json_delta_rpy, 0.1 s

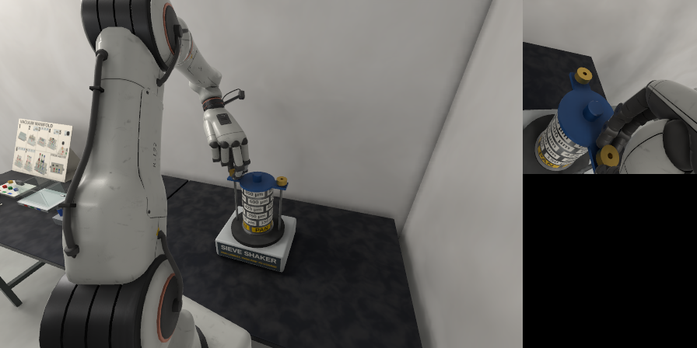R 544 151 301, 0 0 -100, -54 -84 0, 21, tips 17 45 176, 33 85 177, 9 90 178, -15 61 79, -31 60 72. Base. Camera -13 -227 671, 77 39 -50, 45 -89 0

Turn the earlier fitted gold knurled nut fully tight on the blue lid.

{"arm": {"grip": 0.05}}
